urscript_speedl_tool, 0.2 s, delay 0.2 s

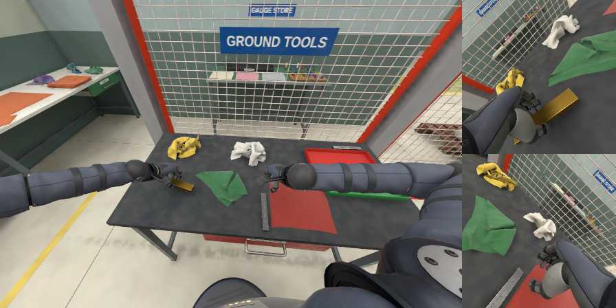R 158 525 347, 0 100 1, -13 -1 99, 30, tips 15 24 124, 21 69 125, 4 69 125, -13 70 122, -28 72 109. L -255 584 403, 0 100 0, -38 0 -93, 26, tips 16 -27 124, 21 -68 126, 4 -68 126, -12 -68 121, -28 -63 109. Base. Head -15 45. Camera 1483, 0 71 71, 100 0 0

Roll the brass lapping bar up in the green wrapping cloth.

speedl(in_tool([0.003, 0.002, 0.000, 0.00, 0.00, -0.06]), a=5) # right
rq_move(175) # right
set_thumb([0.000, 0.000, 0.000]) # right
set_index([0.000, 0.000, 0.000]) # right
set_middle([0.000, 0.000, 0.000]) # right
set_ring([0.000, 0.000, 0.000]) # right
set_little([0.000, 0.000, 0.000]) # right
speedl(in_tool([-0.149, 0.074, 0.016, 0.00, 0.00, -0.24]), a=5) # left
rq_move(225) # left
set_thumb([0.000, 0.000, 0.000]) # left
set_index([0.000, 0.000, 0.000]) # left
set_middle([0.000, 0.000, 0.000]) # left
set_ring([0.000, 0.000, 0.000]) # left
set_little([0.000, 0.000, 0.000]) # left
set_base([0.000, 0.000, 0.00])
set_head([0.00, 0.00])
